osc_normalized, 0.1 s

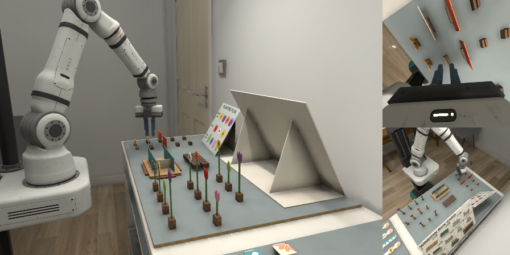R 438 224 80, 0 -1 -100, 91 -42 0, 16. Camera 161 -956 359, 36 91 -21, 93 -37 -1

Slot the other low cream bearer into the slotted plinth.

[0.017, 0.135, -0.013, 0.004, -0.006, 0.132, 0.71]
